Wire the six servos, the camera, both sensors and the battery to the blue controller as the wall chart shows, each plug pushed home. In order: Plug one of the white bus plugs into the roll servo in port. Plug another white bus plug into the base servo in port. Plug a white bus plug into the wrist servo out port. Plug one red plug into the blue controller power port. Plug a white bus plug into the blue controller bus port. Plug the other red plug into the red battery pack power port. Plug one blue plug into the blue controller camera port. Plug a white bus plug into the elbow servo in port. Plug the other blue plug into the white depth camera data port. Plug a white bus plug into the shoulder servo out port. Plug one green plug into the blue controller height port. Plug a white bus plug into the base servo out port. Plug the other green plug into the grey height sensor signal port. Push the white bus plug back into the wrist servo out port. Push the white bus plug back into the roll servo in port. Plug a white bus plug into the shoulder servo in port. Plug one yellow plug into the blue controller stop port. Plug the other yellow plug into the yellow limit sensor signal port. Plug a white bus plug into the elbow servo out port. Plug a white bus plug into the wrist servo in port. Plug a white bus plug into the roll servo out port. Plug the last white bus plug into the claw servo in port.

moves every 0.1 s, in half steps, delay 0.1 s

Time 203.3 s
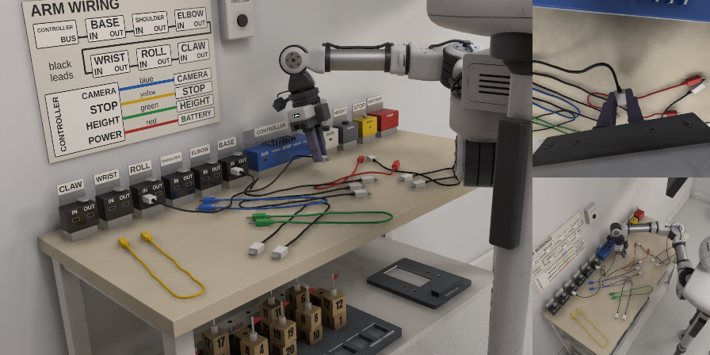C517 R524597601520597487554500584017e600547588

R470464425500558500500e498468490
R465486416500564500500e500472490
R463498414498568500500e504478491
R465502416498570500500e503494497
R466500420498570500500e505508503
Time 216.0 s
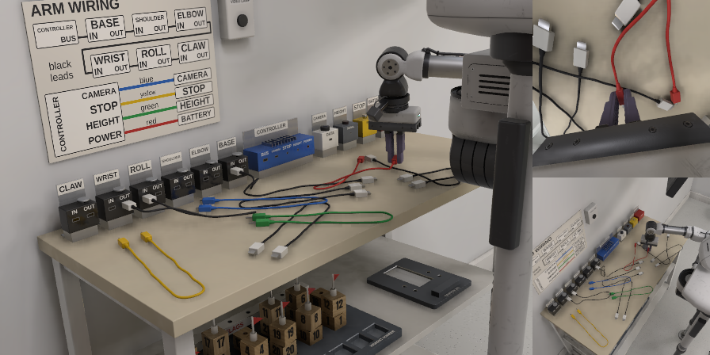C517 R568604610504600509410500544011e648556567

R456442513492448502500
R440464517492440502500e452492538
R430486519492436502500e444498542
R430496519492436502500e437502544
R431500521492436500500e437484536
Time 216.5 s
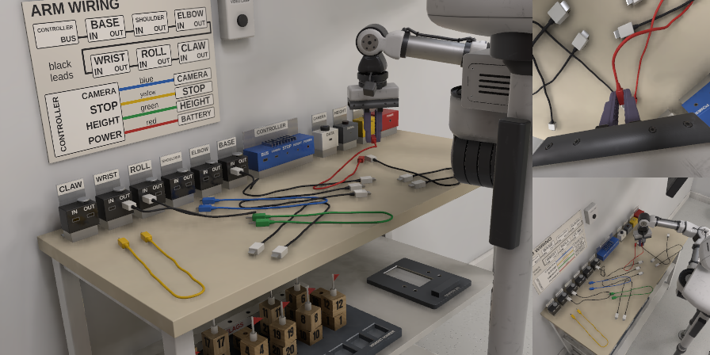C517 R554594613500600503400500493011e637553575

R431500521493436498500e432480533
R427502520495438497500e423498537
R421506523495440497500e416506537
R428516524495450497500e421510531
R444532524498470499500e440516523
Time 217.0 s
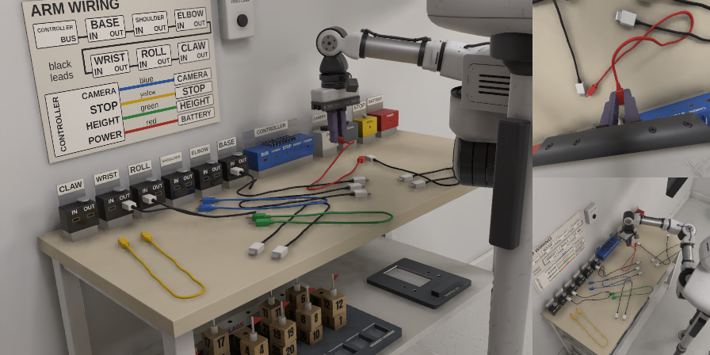C517 R534595619503600497420500439011e616551585

R462534523500486500500
R474520521
R485506514
R496502507
hold
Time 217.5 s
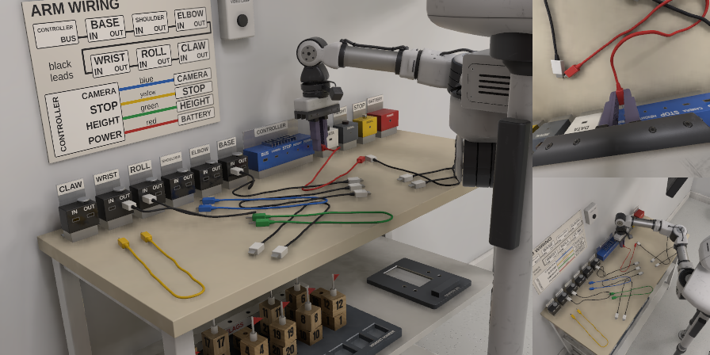C517 R525600624504600496427500432011e605554589

R500500500
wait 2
R523492494
R549490490498500499500
R557516490494500499500
R551548490493500498500e543524492
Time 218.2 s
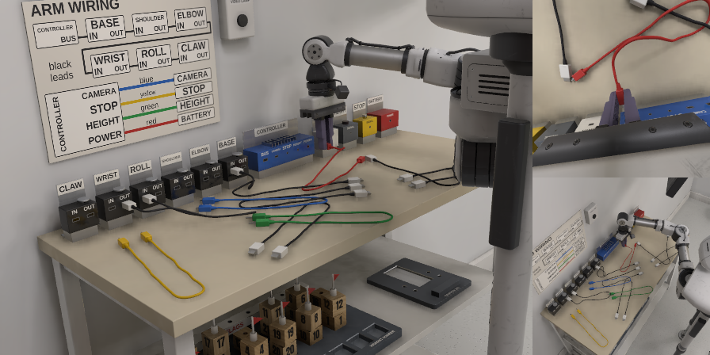C517 R530599623504600496427500432011e609554588

R532556494495502497500e531522492
R512542497
R502524500
hold
hold
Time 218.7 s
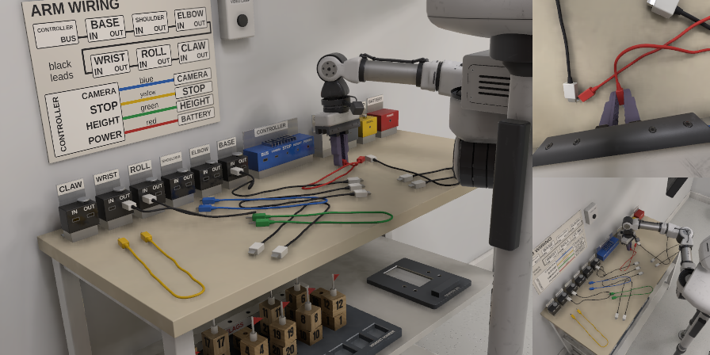C517 R538610622505600492426499432011e616560587

hold
R500500500500500500510
hold
hold
hold
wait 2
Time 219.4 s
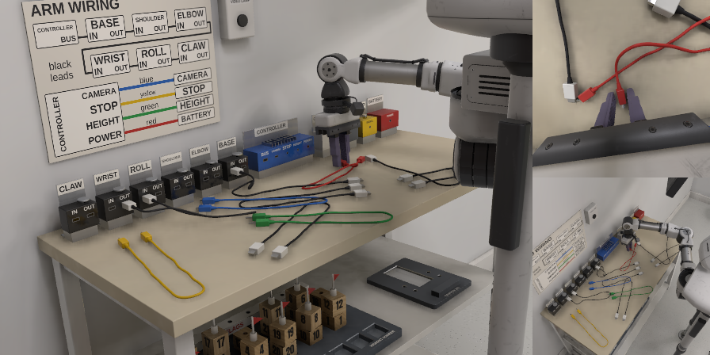C517 R538610622505600493426499432021e616560587

hold
hold
R500492500
R500476500
R498462500505504505500
R499456502513512511500
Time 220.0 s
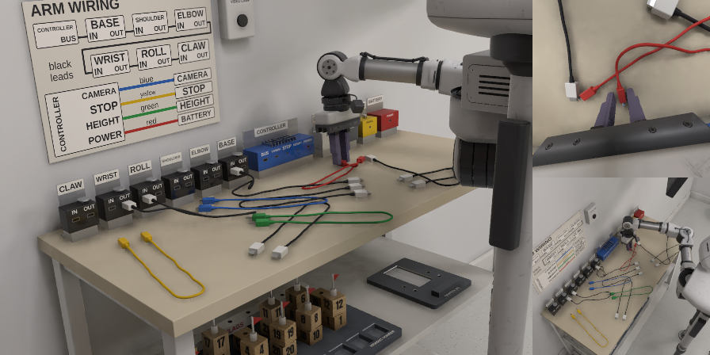C517 R538608622505600493426499432021e616559587

R500460516522522515500e535480483
R499472537531532519500e535486483
R499490546528528516500e528496487
R499506537517516510500
R497512521507508504500
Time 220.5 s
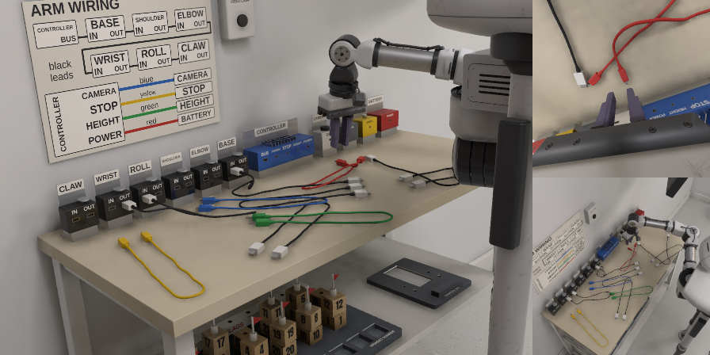C517 R537599628492599514414500449021e623555583

R498508509
hold
hold
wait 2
R503504479512488507503
R505510460522476513500
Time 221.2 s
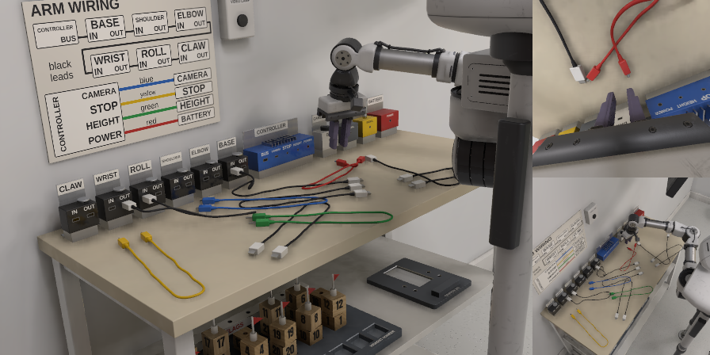C517 R537601631491598517412500452021e624556583

R506518455525470517500
R505528460525470519500e569546461
R502532475515480513500e545538473
R500530490e516522490
R500520498
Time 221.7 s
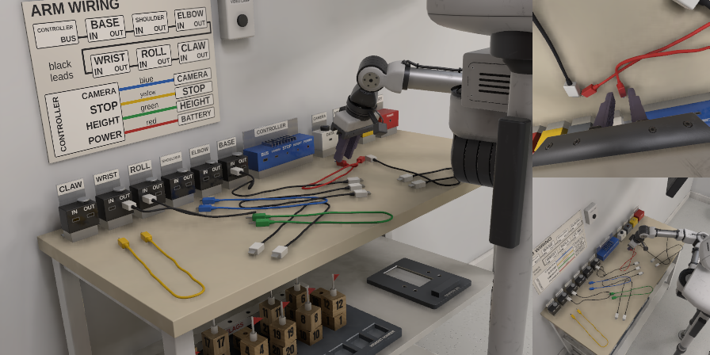C517 R538606621472590532426500433024e640566575

hold
hold
hold
R500500500500500500476
hold
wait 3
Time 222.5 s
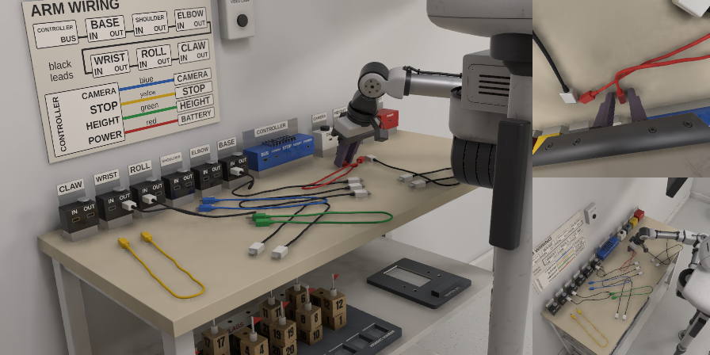C517 R538609621471590532426500433024e640567575

hold
R498496500
R496474501498500499500
R490452500492500494500
R464454505485498487500
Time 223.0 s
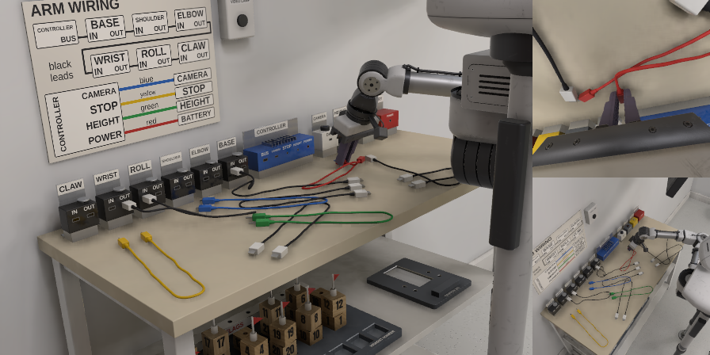C517 R538607621472591531426500433011e640566575

R440472508482498484500e409456549
R443488512489498488500e423468537
R460496514e452488522
R480500511500500500500e480498509
hold
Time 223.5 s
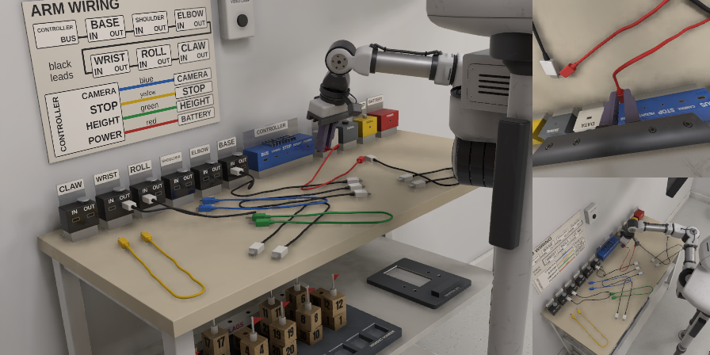C517 R526600623481596521427500432011e623557584

hold
hold
hold
R502494483500494502500
R504490464502486501500
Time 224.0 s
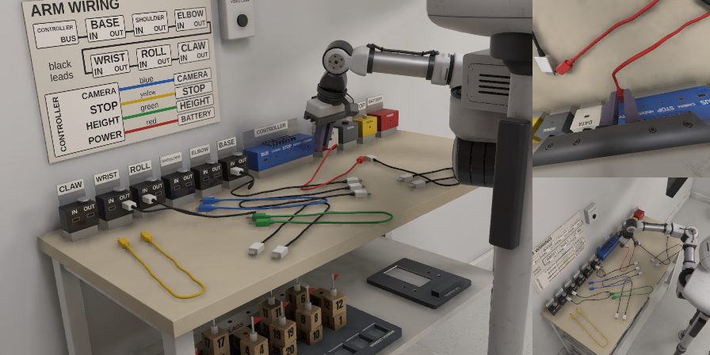C517 R525600624481596521427500431011e622557584

R507494459505468505500
R506502464508450508500e539530484
R505512470509442510500e543538481
R502520475509440510500
R502530483507442511500
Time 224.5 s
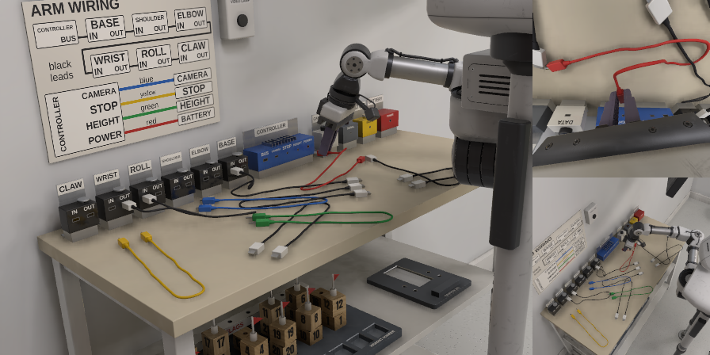C517 R527600614467593517460502408011e631563581

R502538489505450511500
R502538493502470508500
R501532496e509520494
R500518498
R500506500
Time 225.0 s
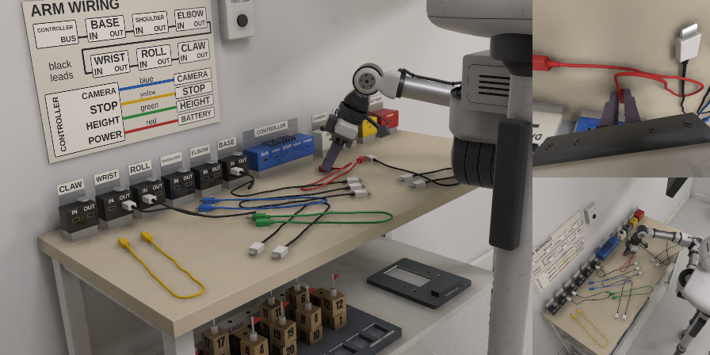C517 R527609612457590508489503401011e636576578

hold
hold
R500502500501500498510
hold
R500502500500500500500
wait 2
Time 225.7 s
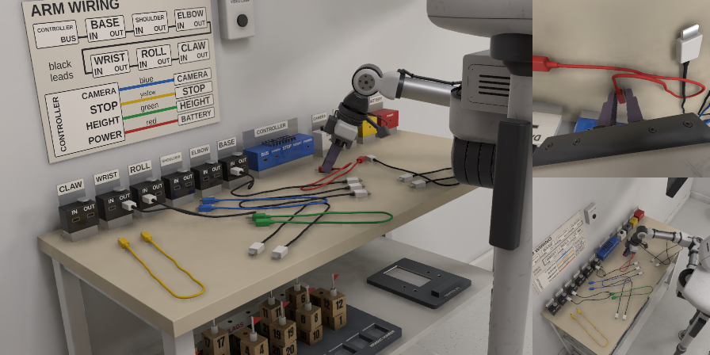C517 R527609611457590508489504401021e636576578

hold
hold
hold
R500492500
R500478500
